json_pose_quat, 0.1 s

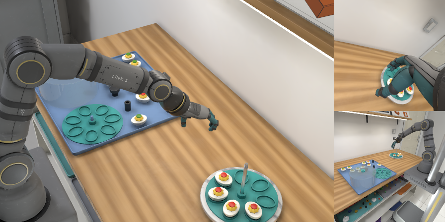R 559 -55 183, 17 25 -95, 81 -59 -1, 62, tips 12 2 105, 20 77 105, 6 77 105. Base. Camera 11 -833 1021, 38 67 -64, 87 -50 0
{"arm": {"position": [0.559, -0.055, 0.183], "rotation": [0.073, -0.882, -0.445, -0.133], "gripper": 0.062, "thumb": [0.012, 0.002, 0.105], "index": [0.020, 0.077, 0.105], "middle": [0.006, 0.077, 0.105]}, "base": [0.000, 0.000, 0.000]}

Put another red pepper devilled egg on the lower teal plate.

{"arm": {"position": [0.560, 0.004, 0.176], "rotation": [0.077, -0.836, -0.533, -0.108], "middle": [0.006, 0.076, 0.105]}}
